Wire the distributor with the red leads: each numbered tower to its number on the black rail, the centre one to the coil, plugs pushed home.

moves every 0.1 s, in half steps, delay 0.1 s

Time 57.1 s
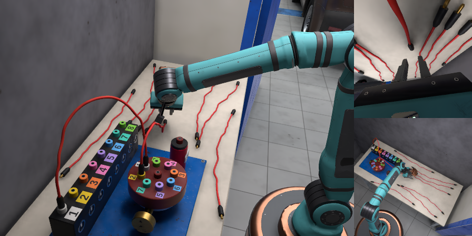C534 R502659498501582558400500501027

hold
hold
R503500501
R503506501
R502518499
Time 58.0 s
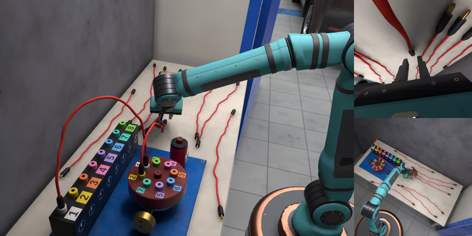C534 R502665498501582557400500502024

R502526499
R500514500
R500508500
hold
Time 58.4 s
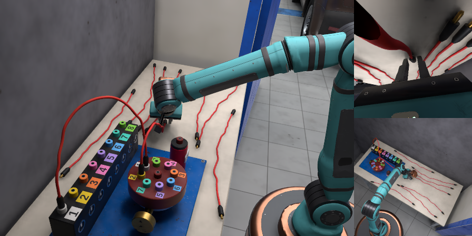C534 R502670498501582557400500502024

hold
R502498499500500500476
hold
hold
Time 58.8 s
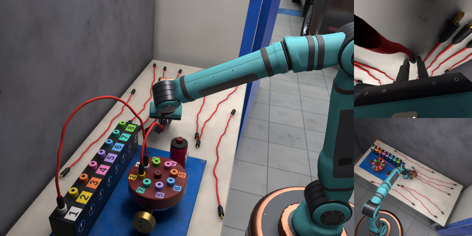C534 R502670498501582557400500502014

hold
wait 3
R502494499
R502488499498500501500
R503474492496498500500
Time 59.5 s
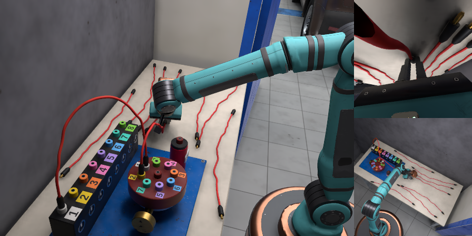C534 R502670498501582557400500502014

R502458486491498500500
R500436467487498500500
R495422449482498500500
R492414424476496500500
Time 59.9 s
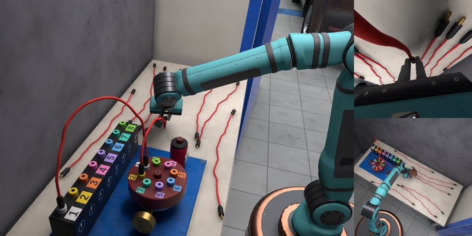C534 R502663495501585552400500501014

R486414407471496500500
R480422394467494500500
R471430385464494499500
R465440381462494498500
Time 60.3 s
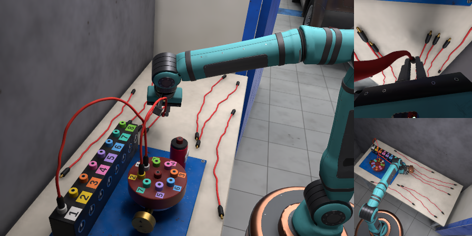C534 R499649480499592538400500498014

R460446379462494498500
R454450380462494498500
R449454380462494498500
R445458380459494498500
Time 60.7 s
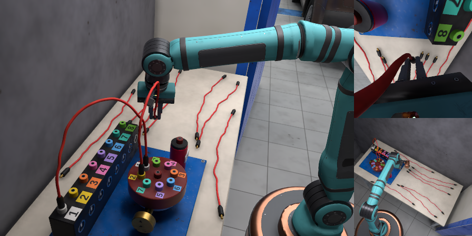C534 R492640460499598518400500495014

R441460382459494498500
R436464384459494498500
R431464384459494498500
R428468388458494496500
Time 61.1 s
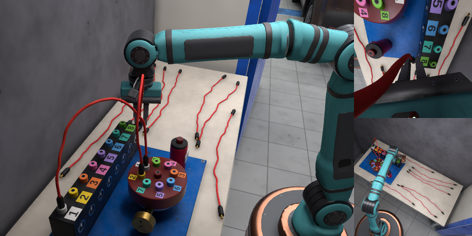C534 R482634440500600495400500491014

R426470387458494496500
R427472389458494496500
R424474388458494496500
R425476390458494496500
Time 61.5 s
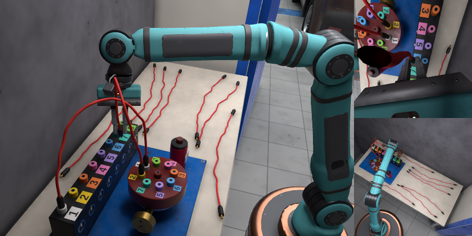C534 R469629421504596472401500487014

R422480389457494494500
R426488387459494493500
R432496386459494493500
R445508389464494495500
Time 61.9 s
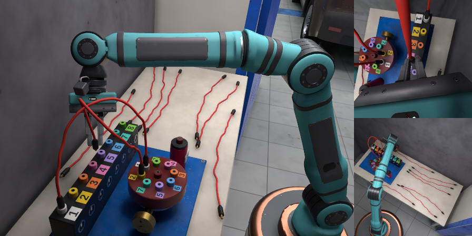C534 R457626402509587451401500483014

R458516394470496497500
R474524408479498497500
R487528426486498498500
R497522453
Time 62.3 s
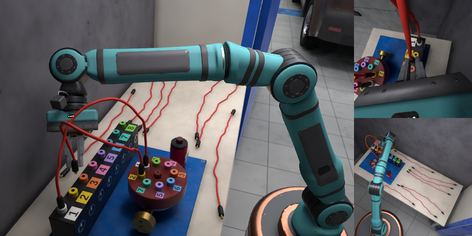C534 R450629385512578438402500481014

R501516471
hold
hold
hold
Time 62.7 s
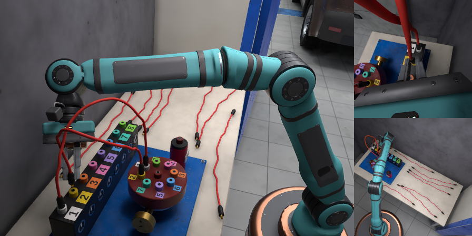C534 R449632380513576437402500480014

hold
hold
hold
R502498504
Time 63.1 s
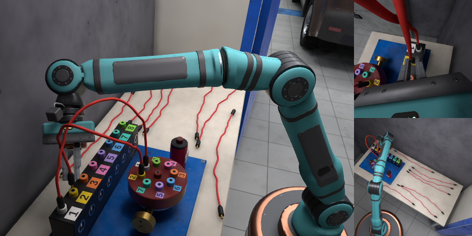C534 R449632380513576437402500480014

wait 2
R504500503
R504504503
R504512503
R502518504
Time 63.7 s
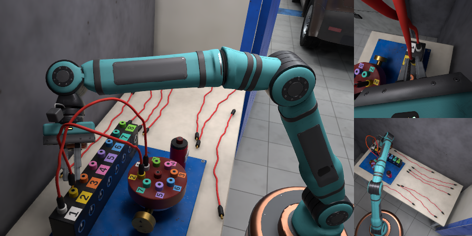C534 R450633380513576437402500480014

R501522502
R501522502
R502522499503500501500
R502526499504500500500
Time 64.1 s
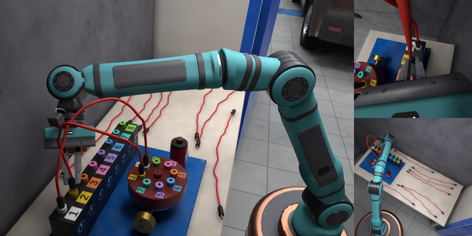C534 R449636380512576436402499480014

R504530498507500501500
R504530498507500501500
R504526498
R504528498506500499500
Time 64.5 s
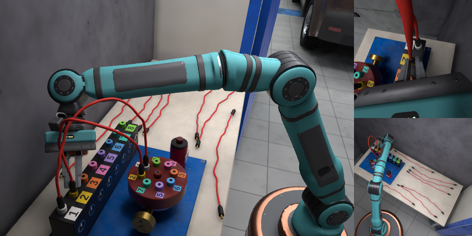C534 R449638380512577437402499481014

hold
R504528498508500498500
hold
hold
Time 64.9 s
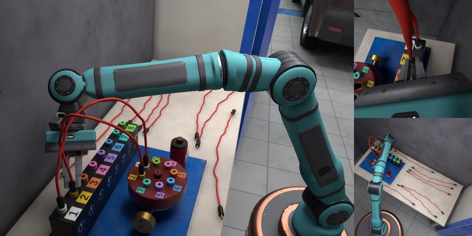C534 R449638380512577437402499481014

hold
hold
R503512501502498499500
R502498504499498498500
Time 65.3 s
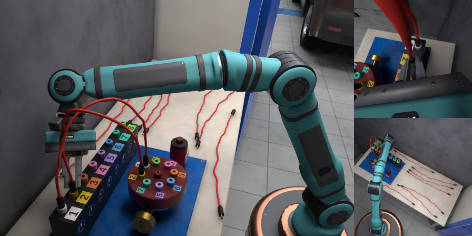C534 R449638380512577437402499481014

R502494504
R504494503500500500500
R504494503
hold
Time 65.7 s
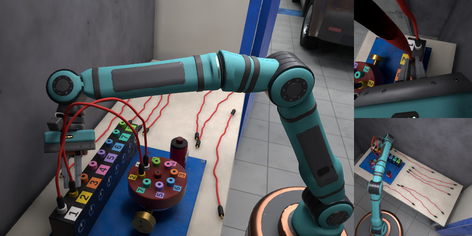C534 R449638380513576436402500480014

hold
hold
hold
hold
R502494504500500500510
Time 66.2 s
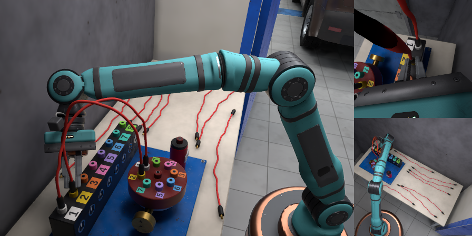C534 R449638380513576436402500480014

R502494504500500500507
hold
R502496504
R502494508
R503486521500502500500
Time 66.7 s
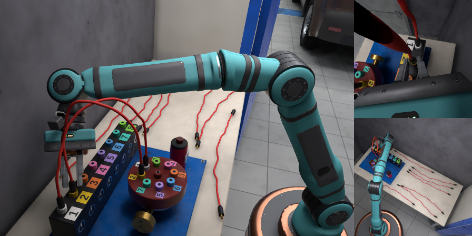C534 R449638380513576436402500480021

R503480539503506501500
R509472565504510500500
R515470586505512502500
R525470608505514502500
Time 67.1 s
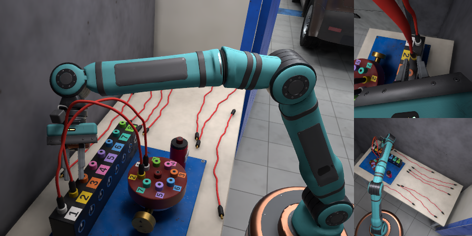C534 R450636385511577437401500483021

R533472620507518501500
R543476626509520500500
R551480629509520500503
R557486628509520500500
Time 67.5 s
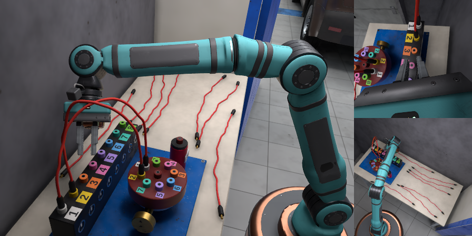C534 R454631404505579439400500493021

R561490626509520500500
R562494625509520500500
R564496625509518500500
R564502625511518499500
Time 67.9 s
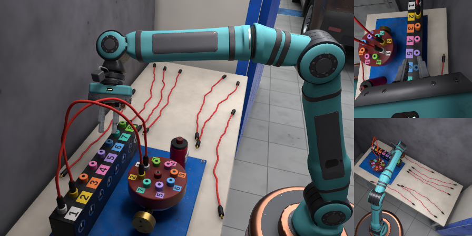C534 R463630425497582442400500504024

R563508623511518499503
R563512623510520497500
R561520624508520498500
R557526623508518498500
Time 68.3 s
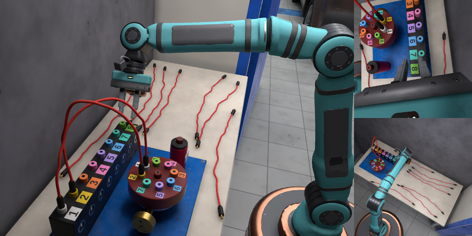C534 R474631446492585447401500515027

R553534621508518498500
R546546620510518497500
R540556616508516498500
R531570607508516498500
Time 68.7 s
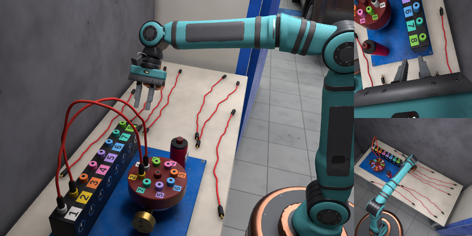C534 R483636467487587452403500526027

R522580596506514499500
R514584575505510497500
R507582556504508498500
R504570536
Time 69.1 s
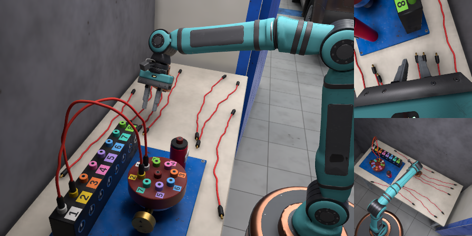C534 R487649484484588456406500534027

R502554519
R502532508502502499500
R501516502
R502506499
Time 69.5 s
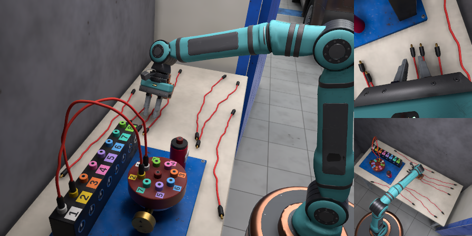C534 R487660489484589457407500536027

hold
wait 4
R501496497
R500496496
hold
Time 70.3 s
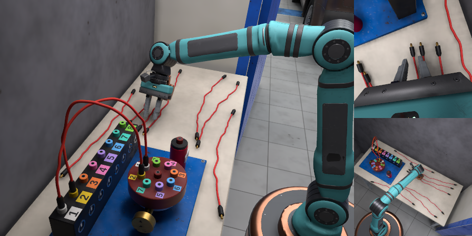C534 R487661489484589457407500536027

hold
hold
R501500493
R499502489500500500497
R495510476
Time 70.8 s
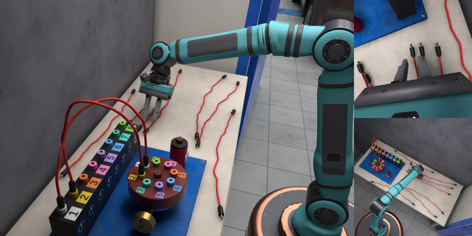C534 R487661488484589457407500536027

R491518467
R489530463
R492536469501502502500
R495540480
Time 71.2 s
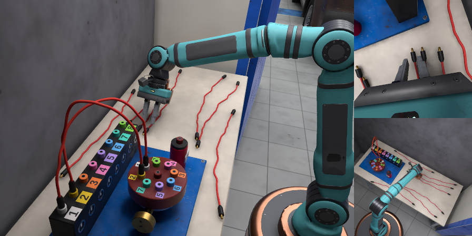C534 R486664484484589457407500536024

R499536489
R501526497
R502516499
R502506499
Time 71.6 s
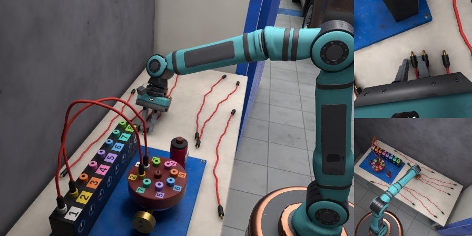C534 R485670482483589458407500537024

hold
hold
R502498499500500500476
hold
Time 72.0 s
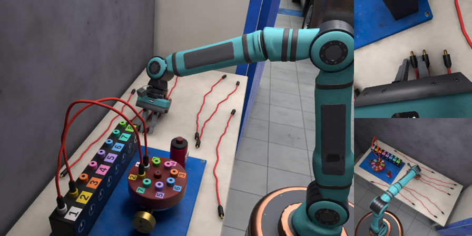C534 R485671482483589458407500537024

hold
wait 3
R501496497502500499500
R503490496502498499500
R504476494505496497500
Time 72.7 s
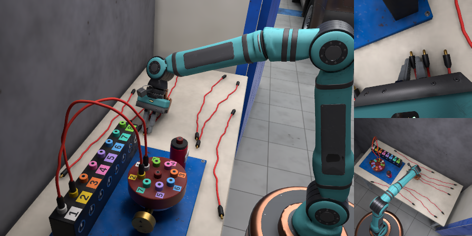C534 R485671482483589458407500537014

R508460489510494497500
R516440479517488494500
R525424468525482492500
R530414457531478490500
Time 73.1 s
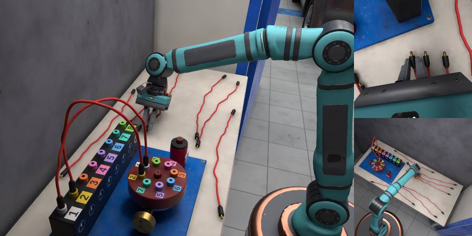C534 R486666480486591462406500534014

R533414449537476489500
R535422443540474490500
R536428441540474492500
R537434438539474494500
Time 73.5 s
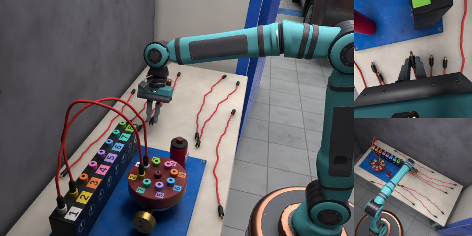C534 R491652473495598479402500521014

R535438439540474496500
R532444438540474496500
R531448436541474498500
R529454435539474499500
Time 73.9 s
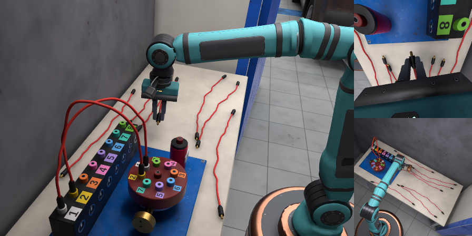C534 R497642462500600502400500506014

R529456435540474501500
R527460436539474503500
R524462435540474505500
R523466433541474507500
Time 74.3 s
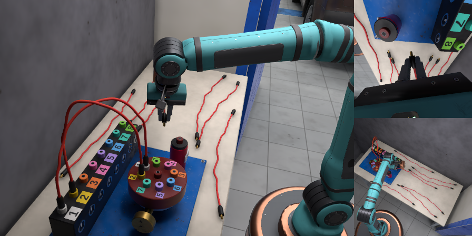C534 R501635452498597526400500491014

R521470432539474508500
R519474433540474510500
R516476432538474510500
R514480431539474512500
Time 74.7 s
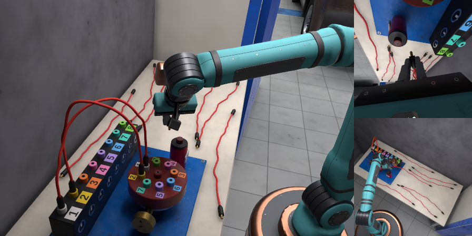C534 R504630440488588547403500476014

R511484430537474513500
R507488430538474515500
R503494428537474518500
R494500427535474518500
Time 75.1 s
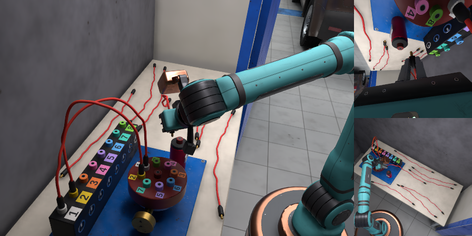C534 R506627429474574562408500461014

R487506426534476519500
R474512432531478518500
R464516439528480517500
R461518456519486513500
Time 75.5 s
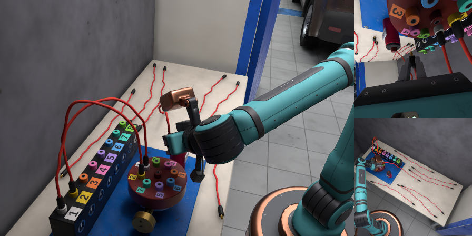C534 R504628416457556571414500448014

R464514471513490509500
R473508486
R484502494
hold
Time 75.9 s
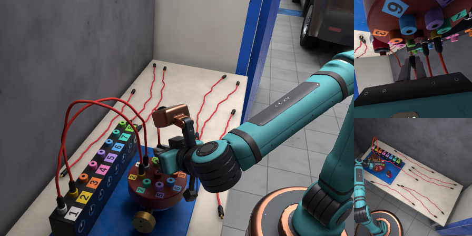C534 R498631410449546573418500443014

hold
hold
hold
hold
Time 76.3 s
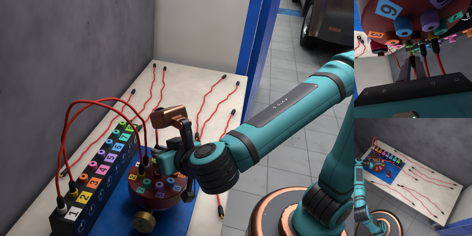C534 R497631410449546573418500442014

R502498504
R503498505
hold
hold
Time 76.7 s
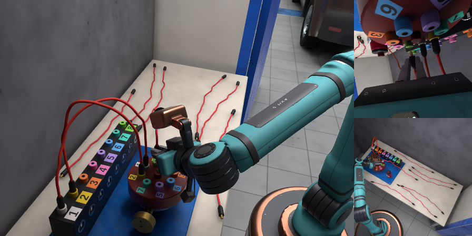C534 R497632410449546573418500442014

R504498503
hold
hold
hold
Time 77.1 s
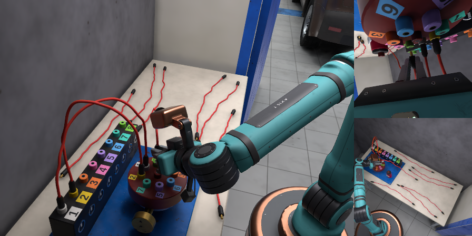C534 R497632410449546573418500442014

R501500502
R501506502
R501514502
R503522501
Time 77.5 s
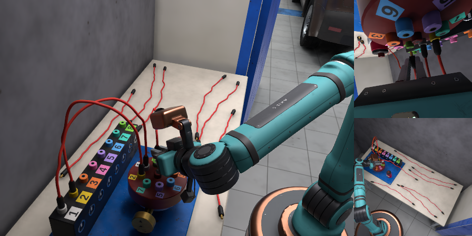C534 R497632410449546573418500442014

R503524501
R502524504
R500524504496500497500
R501528506494500496500
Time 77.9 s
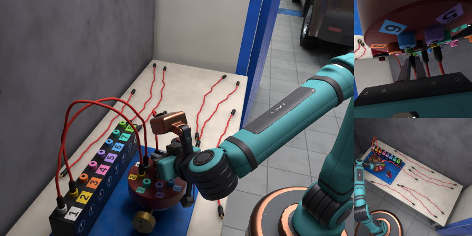C534 R497636410448546573418500442014

R499528507493500495500
R499524507
R499524507495500494500
hold
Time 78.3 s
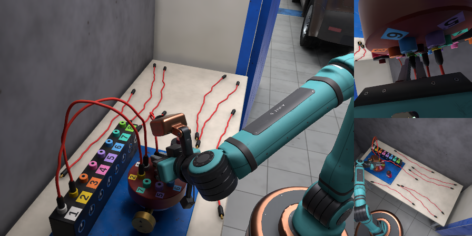C534 R497637410448546572419499442014

hold
hold
hold
R502510504498500496500
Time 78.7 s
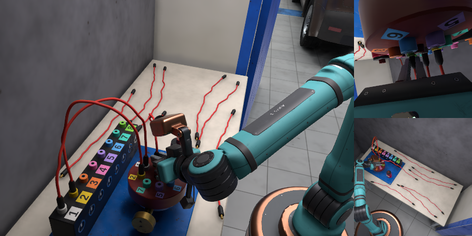C534 R497637410448546572419499442014

R503498501502500499500
R503496501503500501500
hold
hold
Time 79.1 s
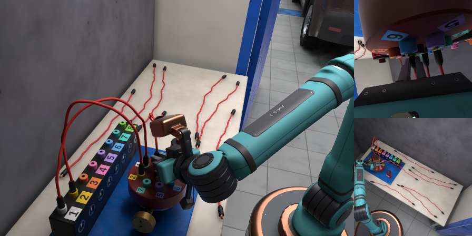C534 R497637410449545573418500442014

hold
R504496503500500500510
R504496503500500500507
hold
hold
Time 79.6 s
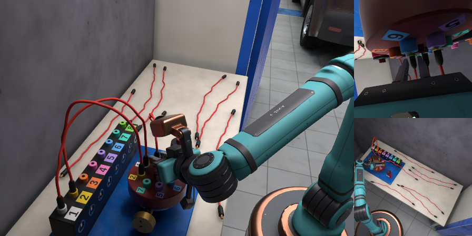C534 R497637410448545573419500442021

hold
R504496498
R507494497498502501500
R519490489496504497500
R532484484493506495500
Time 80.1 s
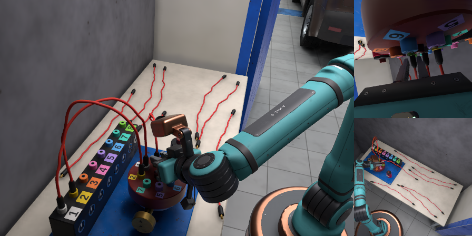C534 R497637410449546573418500442021

R555476489487510491500
R572472503481514487500
R578474533473520484500
R576478561467524482500
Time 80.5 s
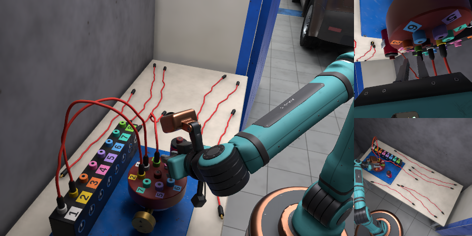C534 R506634408456554572415500447021

R563484590463528482500
R549486607463528482500
R534490617461528483500
R520494621462528485503
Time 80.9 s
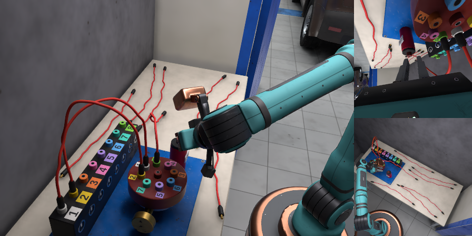C534 R516631423473572564408500461021

R507496621460528486500
R498498621461528488500
R487502617460528490500
R479504614459528493500
